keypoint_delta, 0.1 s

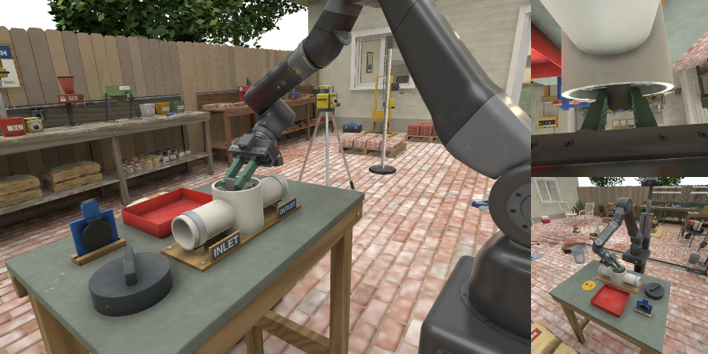R -84 214 670, -49 57 -66, 80 -1 -60, 29. Base. Camera 332, -1 29 96, 100 5 0

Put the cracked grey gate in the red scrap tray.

R500490501508500493492500505 B500500500
